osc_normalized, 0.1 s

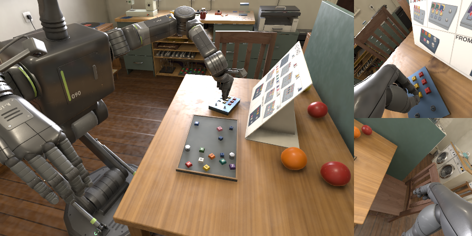R 410 -293 289, 0 0 -100, 100 0 0, 96, tips 15 -12 123, 21 106 124, 4 106 125, -13 107 122, -28 104 102. L 471 429 61, 0 0 -100, -6 -100 0, 0, tips 14 -37 124, 17 -50 125, 6 -44 73, -10 -40 64, -22 -39 58. Camera 704 -387 560, -42 68 -60, 87 50 -4

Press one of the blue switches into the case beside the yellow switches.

[-0.002, -0.002, 0.000, 0.000, 0.000, 0.000, -1.00, 0.000, 0.000, 0.000, 0.000, 0.000, 0.000, 0.000, 0.000, 0.000, 0.000, 0.000, 0.000, 0.000, 0.000, 0.000, 0.058, -0.121, 0.013, 0.002, -0.005, 0.042, 0.79, 0.006, 0.033, 0.000, 0.000, -0.033, 0.001, 0.000, 0.000, 0.010, 0.000, 0.000, 0.000, 0.000, 0.000, 0.000]
